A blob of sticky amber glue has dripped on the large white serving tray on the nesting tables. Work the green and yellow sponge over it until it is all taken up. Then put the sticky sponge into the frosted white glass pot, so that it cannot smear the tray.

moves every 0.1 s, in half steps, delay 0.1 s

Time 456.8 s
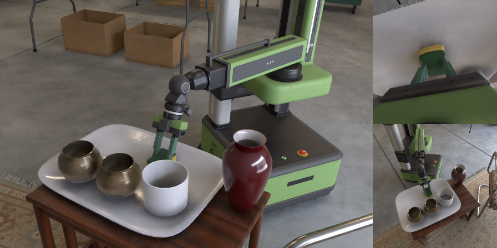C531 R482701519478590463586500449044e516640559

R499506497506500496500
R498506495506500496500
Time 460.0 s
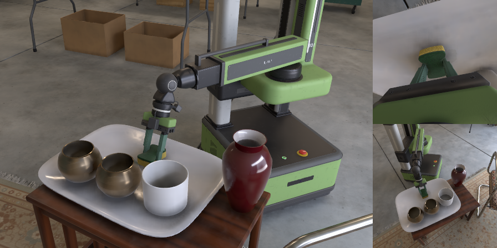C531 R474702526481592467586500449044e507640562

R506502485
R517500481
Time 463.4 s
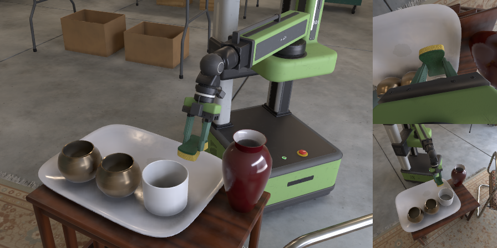C531 R509675503480592466586500449044e538614545

R500434500e502444501
R500440500e497444497
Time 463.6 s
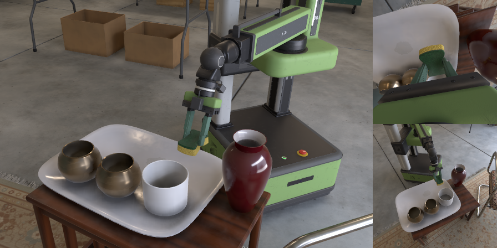C531 R509670503480592466586500449044e538609545

R500452500e495448491
R500468500e497466492
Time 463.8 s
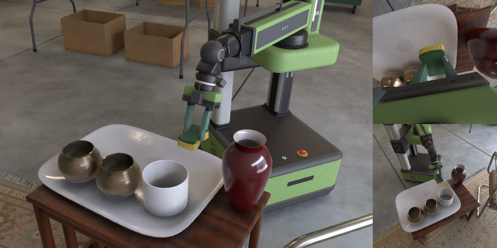C531 R509665503480592467586500449044e538604545

hold
hold
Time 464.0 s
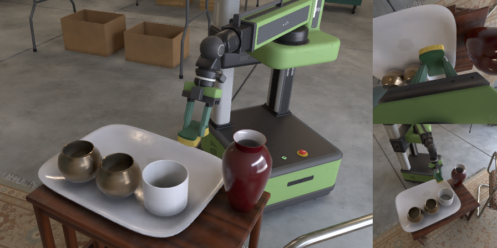C531 R509662503481593468586500449044e537600544

hold
R489504480503500497500
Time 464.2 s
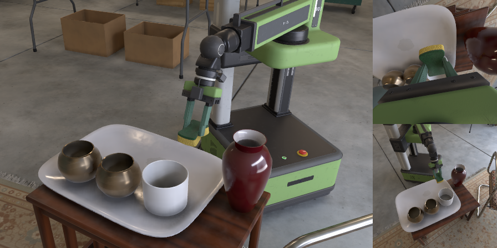C531 R509662503481593468586500449044e537600544

R474508459508500497500
R458512430512500492500
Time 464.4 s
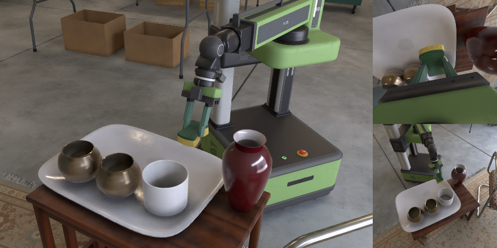C531 R508662502482593469586500449044e537600544

R446514414515500491500
R438514402517500490500
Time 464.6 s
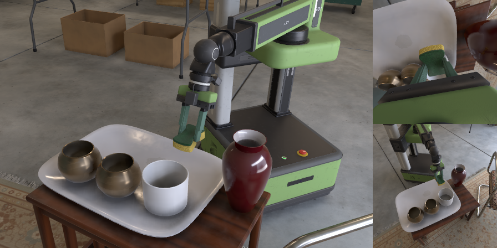C531 R504663496484595472586500449044e532600536

R437512399517500490500
R441510403517500490500
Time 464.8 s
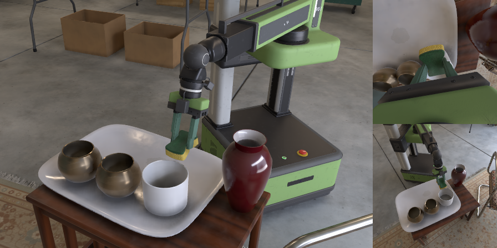C531 R499665487487597478586500449044e525600525

R446508412515500491500
R456506429512500492500
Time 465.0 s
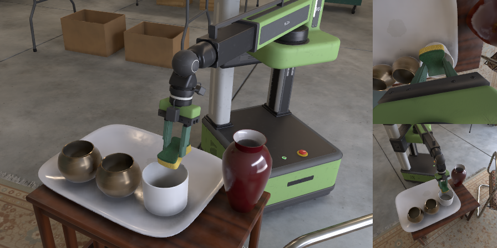C531 R493666479490598483586500449044e517600513

R468504447509500495500
R482502471
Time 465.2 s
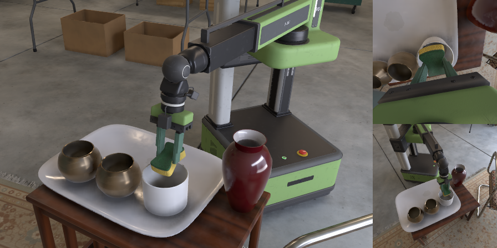C531 R490666473492599487586500449044e511600503

R491500485
R497500497
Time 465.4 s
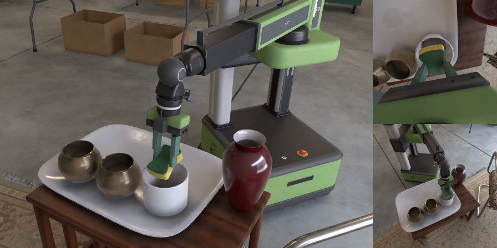C531 R488666470493599488586500449044e508600499

hold
hold
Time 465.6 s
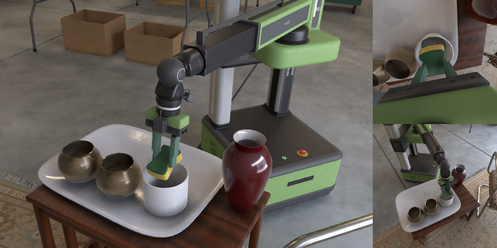C531 R488666470493599488586500449044e508600498

R500504500
R500514500e499514497
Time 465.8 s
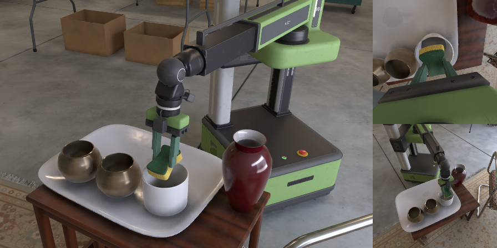C531 R488666470493599488586500449044e508600498

R500528500e499528497
R500544500e499542497
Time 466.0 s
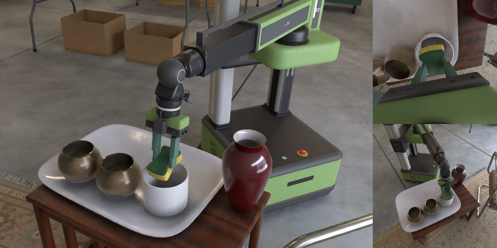C531 R488667470493599488586500449044e508601498

R500560500e498552495
R500568500e496556494
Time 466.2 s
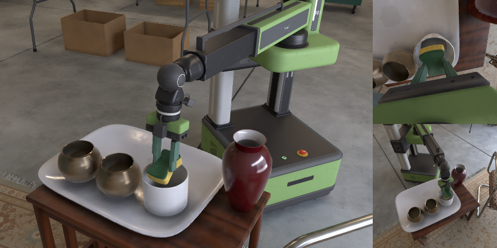C531 R488671470493599488586500449044e508604498

R500570500e496556494
R500570500500500500500e498556495
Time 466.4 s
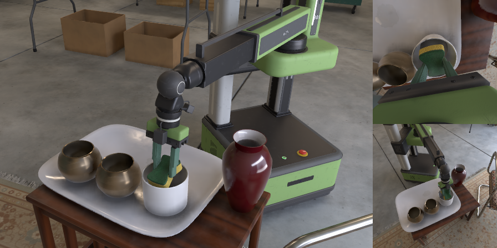C531 R488676470493599488586500449044e507609498

R500570500e497556497
R500568500e499556497
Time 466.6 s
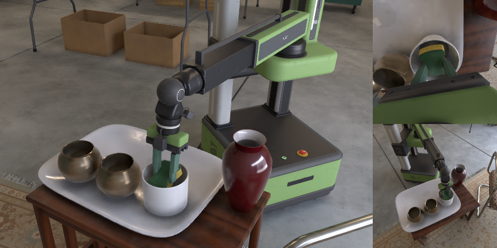C531 R488681470493599489586500449044e507614498

R500568500e500556500
R500568500e500556500
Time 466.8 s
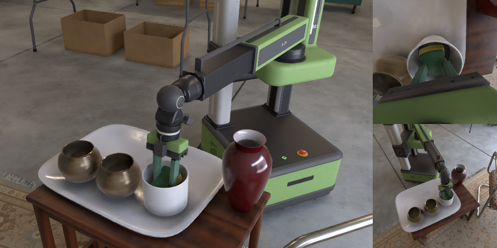C531 R488687470493599489586500449044e507619497

R500568500e500556500
R500562500e502556501
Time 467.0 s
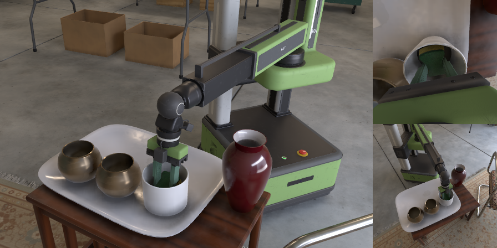C531 R488692470493599489586500449044e507624497

R500550500e503550503
R500532500e503532503
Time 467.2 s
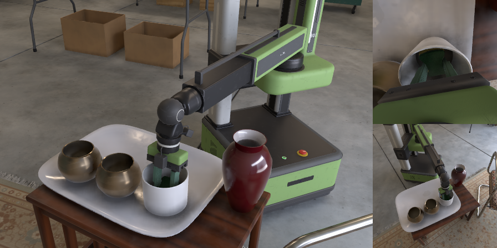C531 R488696470493599489586500449044e507629498

hold
hold
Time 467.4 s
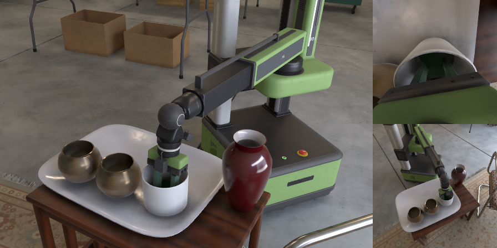C531 R488699470493599488586500449044e508633498

hold
R501500498500500500531
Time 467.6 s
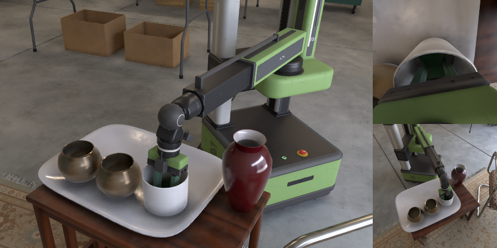C531 R488699470493599488586500449044e508633498

hold
hold
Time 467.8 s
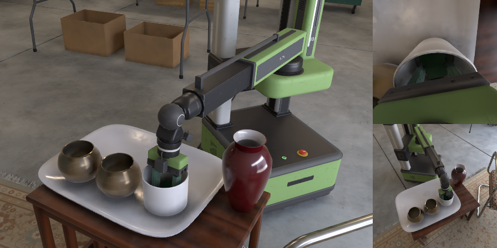C531 R488699470493599488586500449061e508633498

R500500500
hold
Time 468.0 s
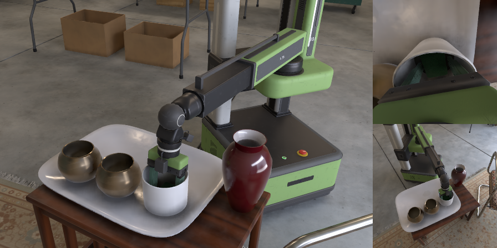C531 R488699470493599488586500449075e508633498

hold
R500498500
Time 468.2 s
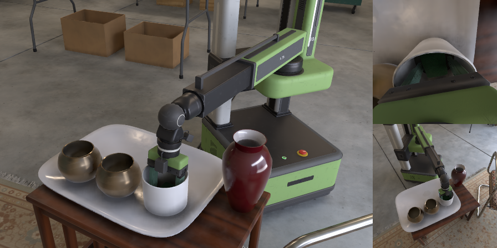C531 R488699470493599488586500449075e508633498

R500488500e500488500
R500472500e500474500
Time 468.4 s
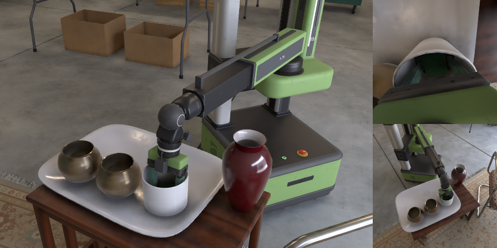C531 R488699470493599488586500449075e508633498

R500456500e500458500
R500440500e501448503
